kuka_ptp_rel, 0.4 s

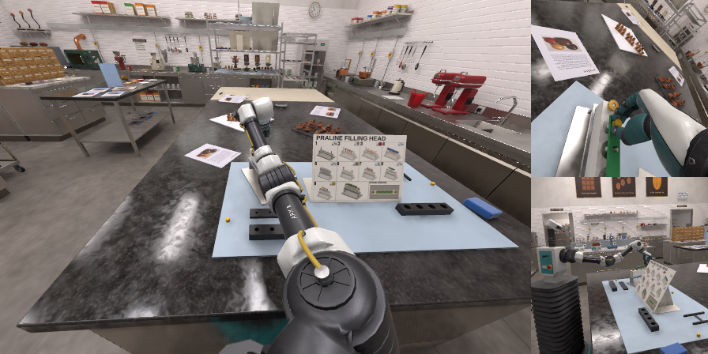R joints 64 49 50 11 -83 19, 485 -727 192, 0 0 -100, 57 -82 0, 7, tips 15 36 124, 23 56 125, 6 59 126, -10 43 56, -22 42 51. Torso joints 346. Base. Head -58 34. Camera 57 -82 563, 41 -70 -58, -85 -53 3

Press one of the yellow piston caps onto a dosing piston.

PTP_REL {A1 -0.32, A2 0.02, A3 0.47, A4 0.13, A5 -0.20, A6 0.22}
GRIP(0.0)
